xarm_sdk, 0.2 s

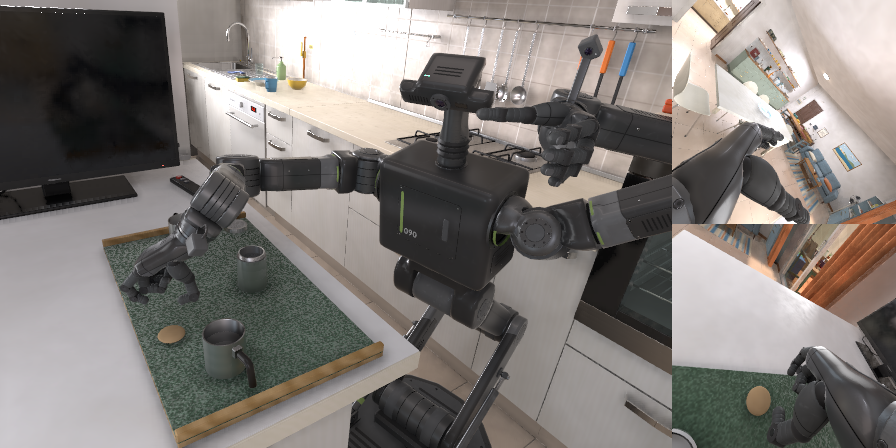R 631 -183 75, 0 0 -100, 75 -66 0, 30, tips 16 15 107, 16 78 108, 6 43 74, -10 40 66, -22 39 60. L 376 251 443, 91 -42 4, -42 -90 4, 96, tips 15 12 123, 21 -106 124, 4 -106 125, -13 -107 122, -28 -104 102. Base. Camera 895 447 561, -66 -60 -45, -69 72 6
right.set_servo_cartesian([630.8, -182.8, 74.6, -180.0, 0.2, 48.5])
right.set_gripper_position(270)
right.move_thumb(15.8, 15.3, 107.1)
right.move_index(15.8, 78.5, 107.7)
right.move_middle(6.0, 43.2, 74.1)
right.move_ring(-10.1, 40.0, 66.2)
right.move_little(-21.6, 39.1, 60.0)
left.set_servo_cartesian([375.6, 251.5, 442.9, 48.7, -86.8, 106.2])
left.set_gripper_position(850)
left.move_thumb(15.0, 12.0, 123.1)
left.move_index(21.1, -105.6, 124.2)
left.move_middle(3.9, -106.2, 125.3)
left.move_ring(-12.6, -106.9, 121.5)
left.move_little(-28.2, -104.4, 102.2)
base.move(0.0, 0.0, 0.0)

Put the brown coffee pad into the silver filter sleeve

right.set_servo_cartesian([632.9, -166.4, 51.0, -179.9, 0.2, 48.4])
right.set_gripper_position(269)
right.move_thumb(15.8, 15.2, 107.1)
right.move_index(15.7, 78.3, 107.2)
right.move_middle(6.0, 43.0, 74.6)
right.move_ring(-10.2, 40.0, 66.3)
right.move_little(-21.1, 38.4, 59.9)
left.set_servo_cartesian([375.6, 252.1, 443.2, 47.1, -86.8, 107.8])
base.move(0.0, -0.1, 0.0)
